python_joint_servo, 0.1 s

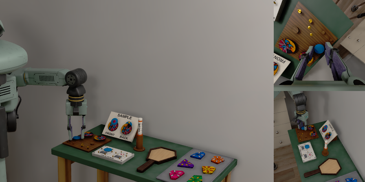R joints -55 96 74 134 75 97 57, 548 -75 31, 0 0 -100, -66 75 0, 35. Torso joints 618. Camera -756 -1289 757, 78 55 -29, 58 -81 3
arm.servo_j([-0.953, 1.674, 1.293, 2.340, 1.302, 1.696, 1.003])
arm.gripper.move(0.035)
torso.move(0.618)

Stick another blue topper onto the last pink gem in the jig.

arm.servo_j([-0.952, 1.674, 1.293, 2.339, 1.302, 1.696, 1.003])
arm.gripper.move(0.030)
